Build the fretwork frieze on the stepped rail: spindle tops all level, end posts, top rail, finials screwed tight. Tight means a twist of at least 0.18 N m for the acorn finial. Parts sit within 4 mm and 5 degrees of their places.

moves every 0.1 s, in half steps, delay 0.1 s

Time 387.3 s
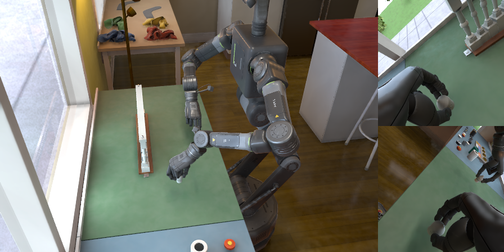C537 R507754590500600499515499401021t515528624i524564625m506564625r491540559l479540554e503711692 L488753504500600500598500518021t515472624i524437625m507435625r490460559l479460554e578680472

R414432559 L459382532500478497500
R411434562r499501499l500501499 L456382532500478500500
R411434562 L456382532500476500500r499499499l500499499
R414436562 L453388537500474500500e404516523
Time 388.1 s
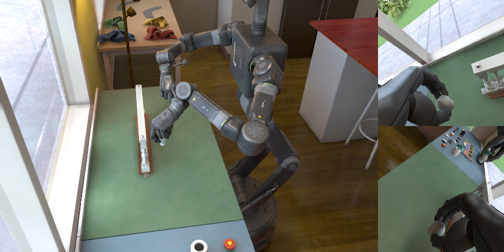C537 R475729612500600499515499401021t515528624i524564625m506564625r490542556l478542551e499691706 L471712516500600501588500548021t515472624i524437625m507435625r490458556l478458551e551685479

R414436562 L435474550500458500500
R414436562 L432492552498464501500
R415434561 L430508557498472501500
R415436561e478460487 L442516546498482501500
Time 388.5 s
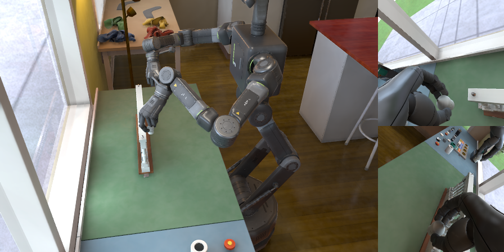C537 R458718623500600499515499401021t515528624i524564625m506564625r490542556l478542551e497685707 L458706525500600501572499569021t515472624i524437625m507435625r490458556l478458551e529687492

R413442561e476458481 L461514531500490500500
R414464559 L483508514
R423488555
R441506542
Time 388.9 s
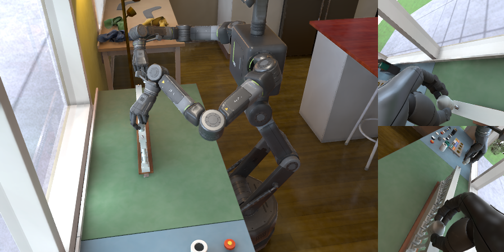C537 R442708635500600499515499401021t515528624i524564625m506564625r490542556l478542551e493678704 L449709532501600500566499575021t515472624i524437625m507435625r490458556l478458551e521687501

R461510528
R482508513t500513497r500501500 L502498499
hold
hold
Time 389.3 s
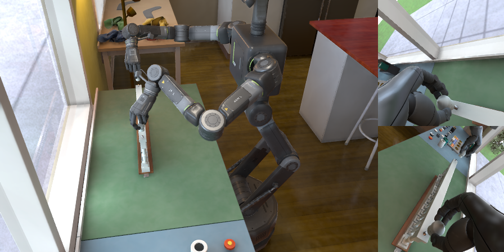C537 R433709641500600499515499401021t515528624i524564625m506564625r490543556l478542551e491677701 L449709532500600500566500575021t515472624i524437625m507435625r490458556l478458551e521688501

R503498500 Lt502486497r500499499
R503498500
hold
hold
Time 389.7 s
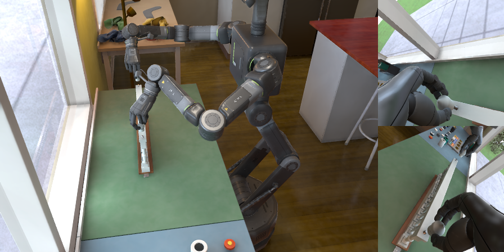C537 R432709641500600499515499401022t515528624i524564625m506564625r490543556l478542551e491677701 L449709532500600500566500575021t516472624i524437625m507436625r490457556l478458551e521688501

R506498498 L504498499
hold
hold
hold
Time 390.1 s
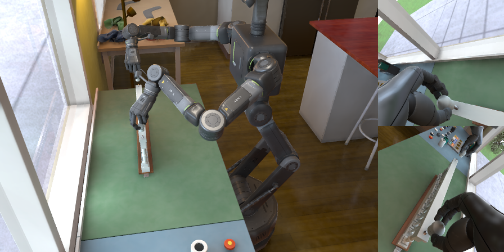C537 R433709641500600499515499401022t515528624i524564625m506564625r490543556l478542551e491677701 L449709532500600500566500575021t516472624i524437625m507436625r490457556l478458551e521688501

R502504499 L503506497
R502512499 L503512497
R502520496503500500500 L503522497
R503524497 L503524497
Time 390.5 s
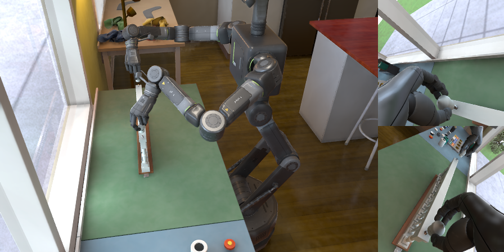C537 R433711641500600499515499401022t515528624i524564625m506564625r490543556l478542551e491677701 L449711532500600500566499575021t516472624i524437625m507436625r490457556l478458551e521688500

R503522497 L504522499
R502518499 L503516497
R502512499 L503512500
R503510500 L503512500502500499500
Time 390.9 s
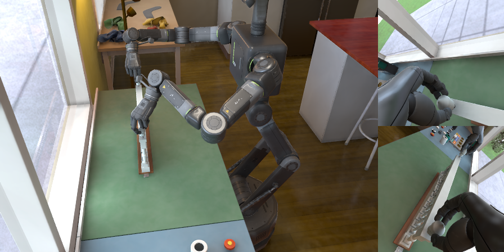C537 R433715640500600500515500401022t515528624i524564625m506564625r490543556l478542551e492679701 L449715532500600500566500575021t516472624i524437625m507436625r490457556l478458551e522690500

R503510500 L503510500
R503508500 L503510500
R503506500 L503508500
R503504500
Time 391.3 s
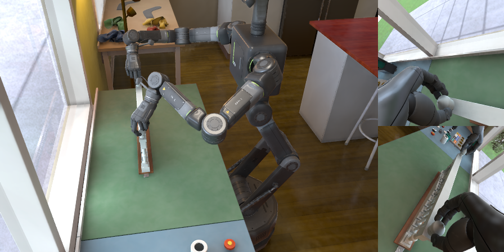C537 R433718641500600501515501401022t515528624i524564625m506564625r490543556l478542551e492680700 L449717532501600501566499575021t516472624i524437625m507436625r490457556l478458551e523691500

L503504500
hold
R502502499
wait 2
R502502499499516498500 L500502500499516498500
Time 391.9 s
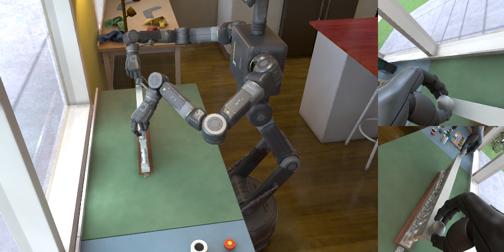C537 R433718641500600500515500401021t515528624i524564625m506564625r490543556l478542551e492681700 L449717532501600501566499575021t516472624i524437625m507436625r490457556l478458551e523692500

R502500499499536498500 L500502500497536497500
R503500500499562498500e531502549 L503502500497562497500e533486459
R503500500499580498500 L504502499499580498500t500485496i499507498m499506499
R503500500499592498500 L504502499500592500500
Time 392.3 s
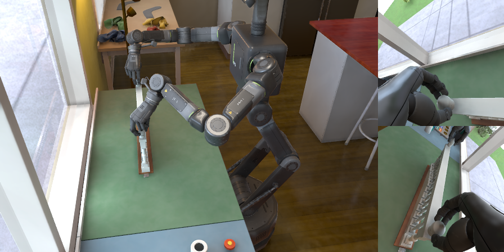C537 R433718640501600500489500401021t514528624i524564625m506565625r490543556l478542551e495681705 L449717532502600499583499556021t517472625i524437625m507436625r490457556l478458551e526691497

R504500499500594500500t502514496i499494499 L504502499502594499500
R503500497500594500500 L504502499503596500500
R503500497500592500500 L503502497503594500500
R502500499498594501500 L503502497501596502500
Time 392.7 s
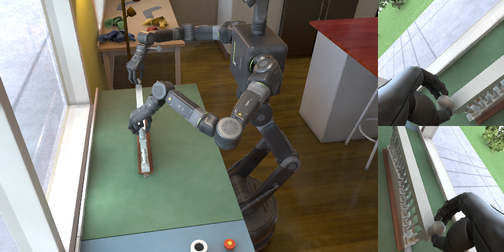C537 R433718641501600500436500424021t514528624i523564625m506565625r490543556l478542551e501680714 L449717532502600499600498499021t516472625i524437625m506436625r490457556l478458551e534688489

R502500499500596500500 L503502497501596502500
R502500499500596500500 L503502497501594502500
R502500499500594500500 L503502497501594502500
R502500499501594502500t503514496e466508453 L503502500500596500500
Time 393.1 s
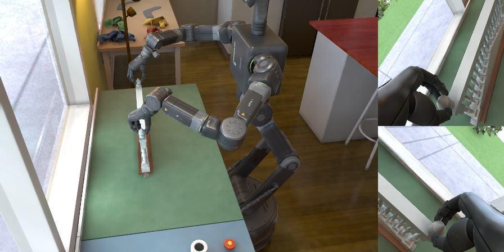C537 R433718640500600499403500474021t514528624i523564625m506565625r490543556l478542551e501681713 L450717532500600498582499443021t516472624i524437625m506436625r490457556l478458551e537686486

R500500500502594499500 L504502499502596499500
R502500499502596499500 L503500500502596499500
R503500500502592499500 L502500499502592499500
R503500500502578499500 L502500499500578500500
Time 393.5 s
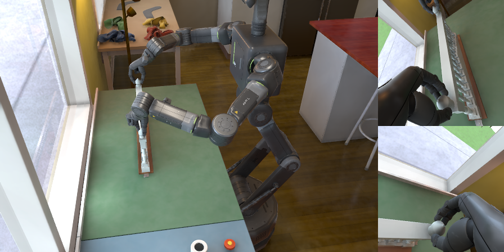C537 R433718640499600499406500533021t514528624i523564625m506565625r490543556l478542551e494683704 L450717532500600499535499406021t516472624i524437625m506436625r490457556l478458551e530686491

R504500502502560499500t502510497i499495498m500495498 L503500500500560500500t499489497i499505499m500504499
R504500502502538499500t501504499i500498499m500498499e484500466 L504500499500538500500t500496499i500502499m500501499
R506500500502522499500t500499500i500501500m500501500 L504500502500522500500t500501500i500499500m500499500
R503500500t500499500i500502500 L503500500500510500500t500501500i500499500m500499500
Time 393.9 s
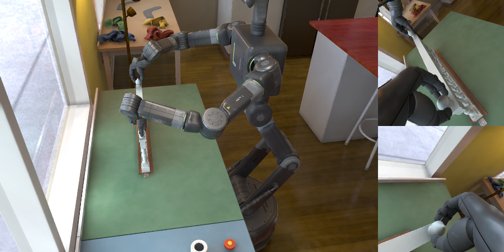C537 R433718640499600500423499564023t514527624i524564625m506565625r490543556l478542551e490685694 L450717532499600500501500400022t516473624i525437625m506435625r490457556l478458551e521683498

Rt500499500i500502500m500502500 L503500500t500502500i500498500m500498500
Rt500498500i500503500m500503500 Lt500502500i500498500m500498500
Rt501495500i500506500m500506500r500499501l500499501 Lt500505500i500493500m500494500r500501501l500501501
Rt501493500i500508500m500507500r500500503l501498504 Lt499507500i499490500m500492500r500503503l500500503
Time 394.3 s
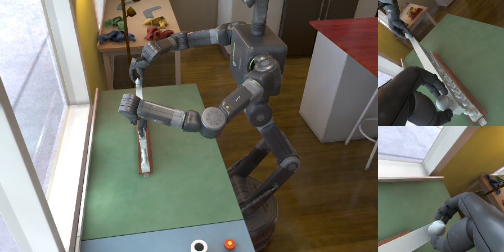C537 R433718640499600500424499566028t514525624i524568625m506568625r490543556l478542551e489684693 L450718531499600500498500400027t517475625i525434626m506433625r490457556l478458551e520683499

Rr500499504l500499503 Lr500502506l500501503
Rr500497505l501498505 Lt499503500i500497500r500501504l501502506
R503496503r500497504l500499504 L503496503m501499500r500500503
Rr500498503l500500503 Lr500499504l500500503
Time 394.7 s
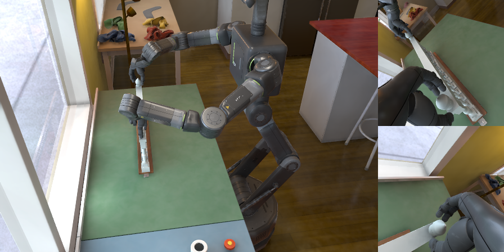C537 R433718640499600500424500565041t515519624i524575625m506574625r490540561l479540556e489684693 L450718531499600500498500400041t516481625i524425626m506425625r490460561l478460556e520683499

Rr500500502l500500502 Ll500500502
R501498502r500500502 Lr500500502
Lr500500502
Rr500501502l501500501
R501498502497490497500 L501498502497490500500r500500501
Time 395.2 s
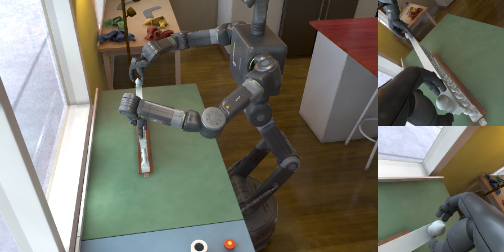C537 R433718641499600500424500565041t515519624i524575625m506574625r490539565l478539559e489684693 L450718532499600500498500400041t515482625i524426626m507425625r490460565l478461559e520683499

R501498502496468493500 L503498503490470498500
R498498504493440485500 L501498504482442494500e525498474
R497496503491410477500 L501498507475416492500
R494496502490392469500 L498496507473398489500
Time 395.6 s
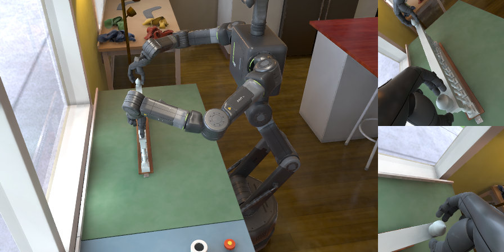C537 R433718640506600498411507545041t515519624i524575625m506574625r490540566l479540559e491683697 L450718532503600492522492403041t515482625i524426626m507425625r490460566l478461559e523683496

R493496498494384468500 L495496507474392485500
R493498495498380467500 L490498503476388481500
R495496491505382469500 L489498499479388476500
R499496490509382477500e475476464 L492498496486388478500e473478518
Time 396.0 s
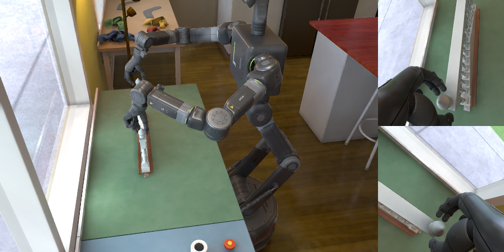C537 R432718641527596508408528474041t515519624i524575625m506574625r490540566l479540559e493681702 L449717532522596484576472441041t515482625i524426626m507425625r490460566l478461559e525681494

R505496490508380485500 L496498495493386482500
R510498494506378495500 L501498492498386491500
R513496494502378499500 L505496493500388497500
R513498497500380500500 L505498493500388500500
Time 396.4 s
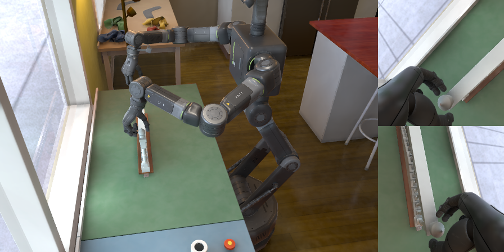C537 R432718640519593533454538420041t515519624i524575625m506574625r490540566l479540559e489677696 L448717532538592503592462506041t515482625i524426626m507425625r490460566l478461559e522679496

R510498499500382500500 L505498493497388500500
R510498502500382500500 L505498493499388498500
R511498504498380501500 L506498495499388498500e487504516
R512498505498382501500 L509498495500390500500e486490512
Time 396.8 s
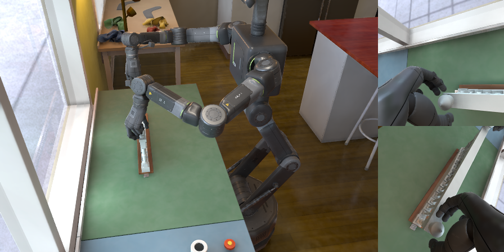C537 R433717640492593537522538410041t515519624i524575625m506574625r490540566l479540559e487677691 L449717531527592527565462566041t515482625i524426626m507425625r490460566l478461559e521680497

R511498507500382500500 L512498498498390501500e485462504
R508496509500380500500 L512496498498388501500e483438501
R508498509500382500500e491476486 L510496499499388498500e483430504
R506498510500382500500t500505500i500495500m500495500e493460495 L510498499500388500500t500494500i499506500m500506500e479434510
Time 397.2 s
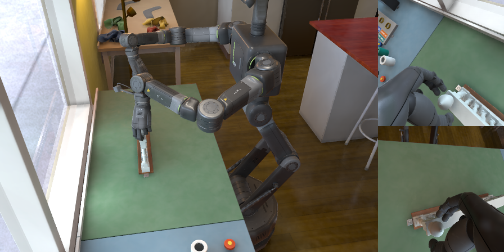C537 R433717640469593520579537451041t515519624i524575625m506574625r490540566l479540559e485675688 L449717531503593537506463593041t515482625i524426626m507425625r490460566l478461559e519675498

R503496510500382500500t500511500i500490500m500489500e494452500 L510496502500388500500t500488500m500511500e480454517
R502496512500392500500t500503500i500499500m500499500e496456501 L510496502500398500500i500506500m500505500e484472516
R502498509500412500500t501507499i500498500m500497499r500500497l500500498e498464501 L508498504499416498500t500495500i500506500m500505500e483482517
R502498506500442500500t500502500i500496500m500496500r499500500l500499500e498476501 L505498503500446500500t500499499i500502499m500502499e489488512
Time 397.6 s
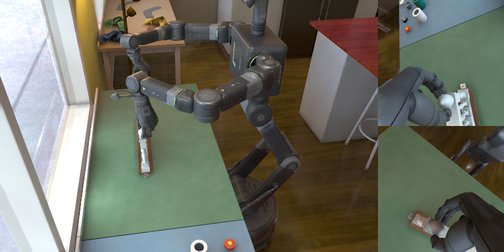C537 R434717641463593494592537515029t515525624i524569625m506569625r490540566l479540559e484668688 L450717531479593531446462575026t515473625i524432626m507432626r490460566l478461559e516665500

R501498502i500496500m500496500r500500501 L504498502500474500500t501494498i499503499m499505498r500500498l501500499
Rt500498500m501500500l500500501 L503498500t502491498r500500497l501500497
Rt500504499m500500499r500500499 Li500503499r500500497
R503498500500500500500t500508498i499498499m500498499r500500497l500500497 L503498500500500500500i500504499r500500497l501500497
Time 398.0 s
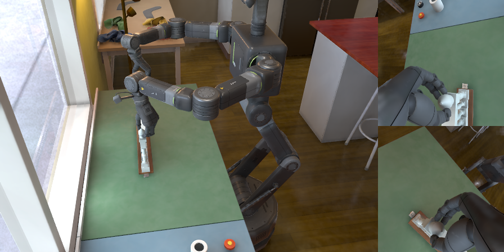C537 R434717641465593487587537531026t515526624i524566625m506566625r490540566l479539559e484665688 L450717531474593526434463565024t514472624i524433625m506435625r490460564l479461557e515664501

Rl501500497 Lr500500497
Rt500504500r500500497 Lr500500497l500500498
R503498500500504500500i500498500r500500497l500500498 L501498502500504500500
R502498499500520500500r500500497l500500498 L500498500500520500500i499504499r500499497l500499498
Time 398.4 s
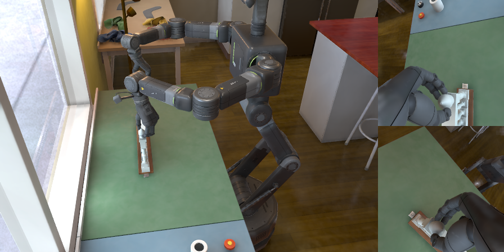C537 R434717641465593487587537531024t515528624i523566625m506566625r490540562l479539557e484665688 L450717531474593526434463565023t515472624i524433625m506435625r490460560l479461554e515664501

R502500496500542500500t500504499i500499500r500501498l500501498 L499498498500542500500
R502500493500572500500 L496500495501572502500
R504500492500596500500 L493500495501596502500r500499499l500499499
R502500490500610500500t501506499i500498500m500497500r499501499l500501499e503508503 L492500496500610500500e516488481
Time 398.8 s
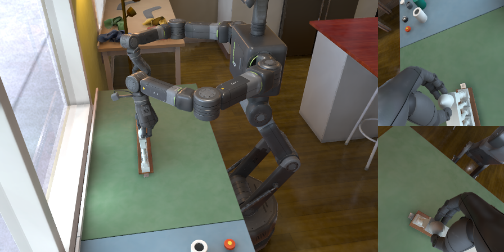C537 R434717641463593499593537503024t515527624i523566625m506566625r491541560l479540554e484666688 L450717531483593534457462582023t516472624i524433625m506435625r490459558l479460553e516664500

R498500491500614500500t501505499e504504507 L492498499500614500500e514488483
R496500493500616500500t501506499e505504512 L493498501500616500500t500492498m501502500r499499499
R495500494500616500500t501508498i500497499m500496498r500501499e507506518 L493500504501616502500
R495500494500614500500r500501498l500500499e510506521 L494498505501616502500
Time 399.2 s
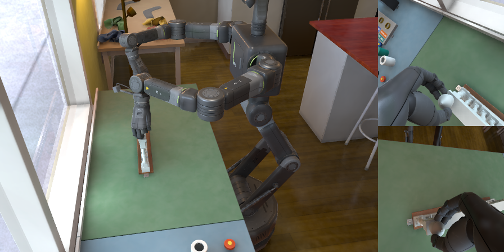C537 R433717640472593525571537440023t515527624i524565625m506566625r490541559l478541553e485667689 L449717531510592537523462590023t516472624i524433625m506435625r490458557l478459552e518662497

R495500497501614502500t502509498m500496499e511502525 L494500508500614500500
R493500498501614502500t502508498l500500499 L496498508500614500500
R493500501498614501500t502507499 L498500510500614500500
R491498502498614501500t501508498 L499498511501614502500
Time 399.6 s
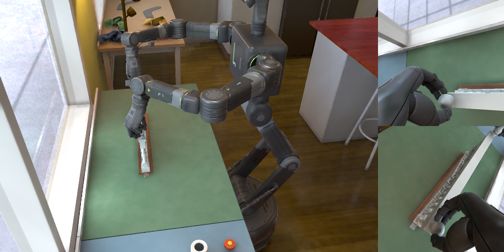C537 R433717640496592538512538408023t515528624i524565625m506566625r490542557l478541552e486667693 L448717531532592520577462551023t516472624i524433625m506435625r490458557l478459552e521662494

R493498504500614500500t501509498e511492525 L499498511501614502500e504504499
R493498504500614500500e510488521 L502498512501614502500e500504500
R494498505500614500500t502508499e508488519 L505498509500614500500e497506505
R495500507501614502500t502506499i499499500m500497499e507492515 L506500510500614500500e492512509
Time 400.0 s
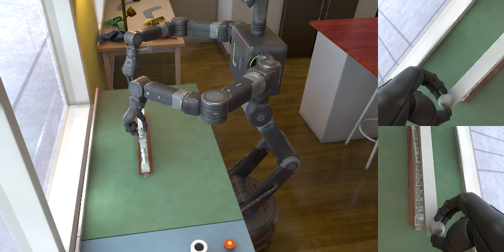C537 R432717640522593531448538424023t515527624i524564625m506565625r490542557l478541552e488666698 L448717532538592494591462486023t516472624i524433625m506435625r490458557l478459552e522663494

R498500510501614502500t502507499r500500501e505494512 L508498509502614499500e489510515
R498500510500616500500t501508498i499498500e504492507 L509498508503614500500e483510517
R501500510500616500500t501509498i500497499r500500499 L510498505503614500500e484512519
R501500510500616500500m499496499 L510500505501614502500e483506520
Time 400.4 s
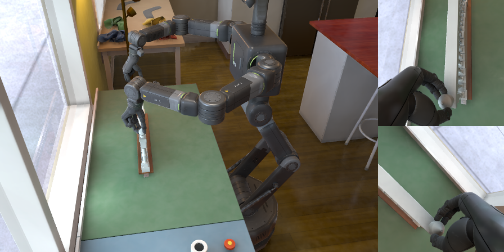C537 R432717641537593509410538479023t515528624i524565625m507565625r490542558l478541552e489665700 L449717533525593471558462428023t516472624i524433625m506435625r490458557l478459552e520664496

R503498510500614500500 L511498504500616500500
R505500509500614500500t501507498i499498500m500497499 L511498501500616500500
R508498509500614500500t502508498m500497499 L513498500500616500500
R509500508502616499500t502509498m500496499 L512498498500614500500
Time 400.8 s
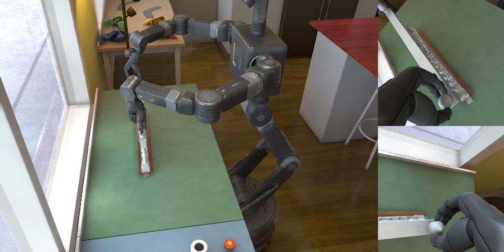C537 R432717642533593482419538544023t515528624i524565625m506565625r490542557l478541552e489664700 L449717533499593463495463407023t516472624i524433625m507435625r490458557l478459552e516666499

R511498507502616499500i500497499e488502476 L512498495500614500500e486496520
R511498504502614499500t501509498e488502473 L510498494500614500500t499492498e484492519
R513498502500614500500e488504473 L509498492500614500500e490492513
R511500501500614500500e490510472 L506498492500614500500e489494512
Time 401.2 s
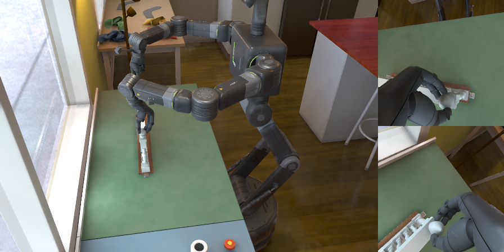C537 R432717642512593465469537588022t516528624i524565625m506565626r490542557l478541552e487664696 L450717533474593473434463435023t516472624i524433625m507435625r490458557l478459552e514665502

R512500498500612500500e490508472 L505498490502612499500e494494508
R510500499500594500500t501506499i499499500m500497499e491496477 L505498493502596499500e494494505
R509498498500572500500t501505499m500498499e493490482 L503498495500572500500t499494499i499503500e498494501
R506498500500544500500t500502500i500499500m500499500e495494488 L502498496500544500500t500498500i500501500m500501500
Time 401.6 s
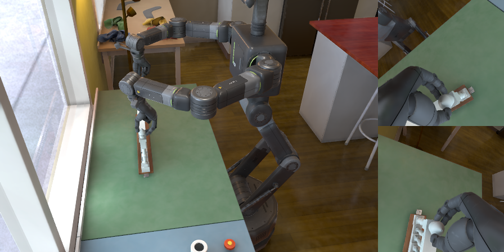C537 R433717642488593465530537588023t515527624i524565625m506565625r490542557l478541552e486665692 L450717532464593496408463489023t515472624i524433625m507435625r490458557l478459552e513664503

R504498499499524498500t500499500i501500500m500501500 L503498497500524500500t500501500i500499500m500499500
R503500500499510498500i500501500m500501500 Lt500501500
Rt500498500i500502500m500502500 Lt500502500i500498500m500498500
Rt500498500i500503500m500503500 Lt500502500i500497500m500497500
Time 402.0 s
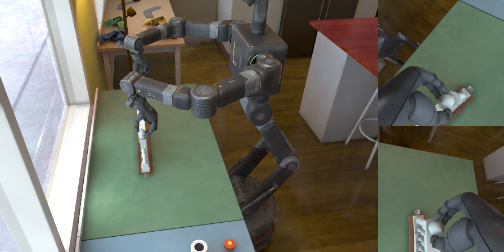C537 R433718642483593467544537582026t515526625i524566625m506567626r490542557l478541552e485665691 L450717532464593502407464504026t515474625i524432625m506434625r490458557l478459552e513663503

Rt500495500i500506500m500506500r500499501l500500501 Lt500506500i500494500m500493500r500501501l500501501
Rt500493500i500507500m500507500r500500503 Lt500507500m500492500r500502503l501502503
Rt500495500i500506500r500499503l501497503 L500498500t500505500r500502507l501502503
Rt500498500l501498504 Ll500501505
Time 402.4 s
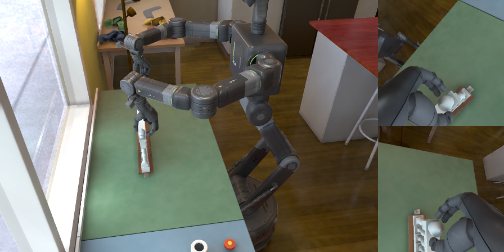C537 R433718642483593467544537582038t515520625i524573626m506574626r490542559l478541553e485665691 L450718532464593502407464503039t515480625i524426625m507426625r490459559l479460554e513663503

Rr500497504 Lr500500504l500500504
R500496500501488502500 L503498503500490500500r500500502
R498496501501470502500r500499503l501500502 L504498505500470500500r500500502l501500502
R497498503500440500500 L502498506498440501500
